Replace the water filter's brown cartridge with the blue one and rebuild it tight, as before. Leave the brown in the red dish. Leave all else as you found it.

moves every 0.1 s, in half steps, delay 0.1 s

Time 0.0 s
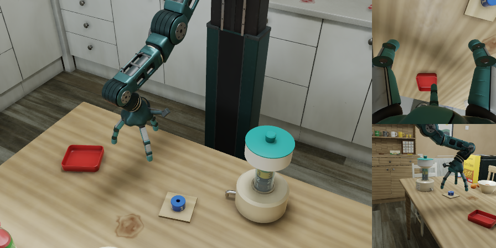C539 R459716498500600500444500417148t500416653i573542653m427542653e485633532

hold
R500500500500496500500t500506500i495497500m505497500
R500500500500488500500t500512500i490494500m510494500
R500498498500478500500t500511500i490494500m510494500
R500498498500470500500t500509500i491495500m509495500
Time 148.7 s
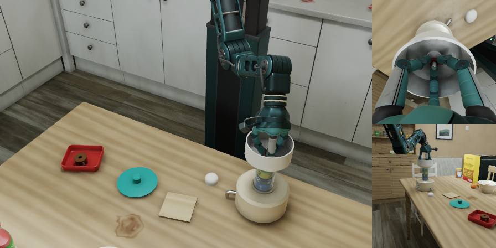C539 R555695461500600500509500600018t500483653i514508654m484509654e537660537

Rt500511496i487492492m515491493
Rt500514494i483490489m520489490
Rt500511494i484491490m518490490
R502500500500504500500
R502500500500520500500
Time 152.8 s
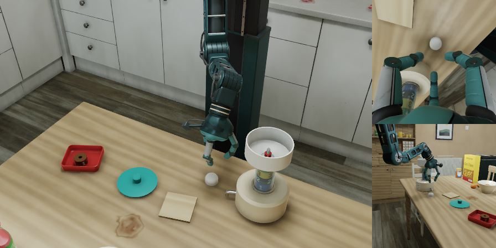C539 R519722484500600501550500587052t500466653i530517652m470517653e523672564

R491578506
R497554504
R500526500
R500508500
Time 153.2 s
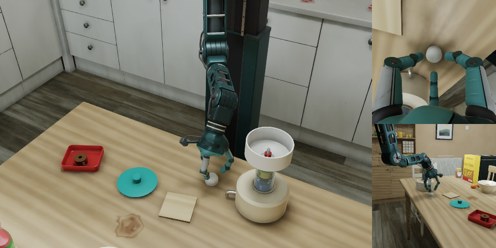C539 R517738486500600500550500586052t500466653i530517652m470517653e522673566

hold
hold
hold
R500516500
R500534500
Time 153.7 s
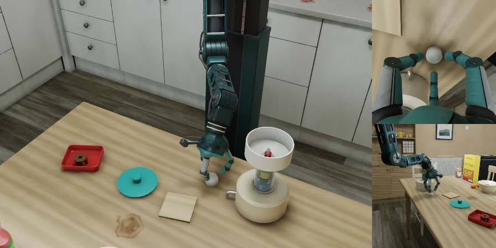C539 R517738486500600500550500587052t500466653i530517652m470517653e522673566

R500542500
R500538500
R500524500
hold
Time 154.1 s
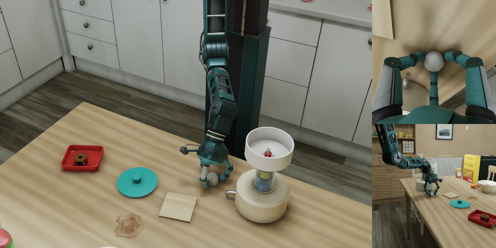C539 R517746486500600500550500587052t500466653i530517652m470517653e522672565

hold
hold
Rt500506500i496498500m505497500
hold
Rt500506500i496498500
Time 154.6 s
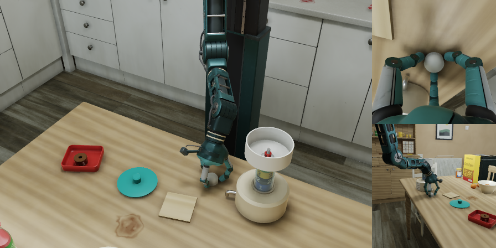C539 R518747486500600500550500587047t500469653i528516652m472516653e522672565

Rt500506500i496498500m505497500
Rt500501500i496498500m501500500
Rt500504498i495497498m505497498
Rt500512495i486492494m515492493
Rt500519492i479488490m522487489
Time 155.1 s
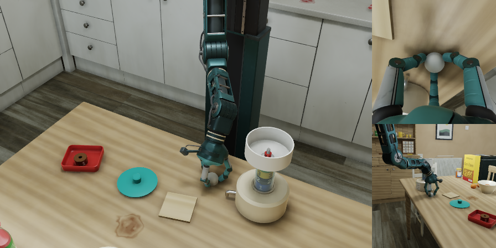C539 R518747486500600500550500587041t500472653i525515653m475515653e522672565

R500496500t500514494i483490492m518490492
R500488500
R502468498500498500500
R509444496500496498500t500513495
